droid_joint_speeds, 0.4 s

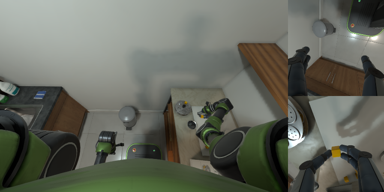R joints 46 22 58 26 -105 55, 420 -525 911, -9 -6 -99, -13 -99 7, 17, tips 0 -17 145, 12 17 147, -12 18 146. L joints -3 -44 125 0 -105 9, 173 230 953, 27 9 -96, -96 -6 -28, 126, tips 0 75 145, 12 -74 147, -12 -74 147. Torso joints 833. Base. Camera 98 0 1821, 50 1 -87, 3 -100 0

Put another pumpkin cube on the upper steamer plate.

[-0.38, -0.03, 0.19, 0.33, 0.39, 0.73, 0.98, 0.000, 0.000, 0.000, 0.000, 0.000, 0.000, 0.000, 0.000, 0.000, -0.01, 0.00, 0.00, 0.00, 0.00, 0.01, 0.00, 0.000, 0.000, 0.000, 0.000, 0.000, 0.000, 0.000, 0.000, 0.000, 0.000, 0.000, 0.000, 0.000]
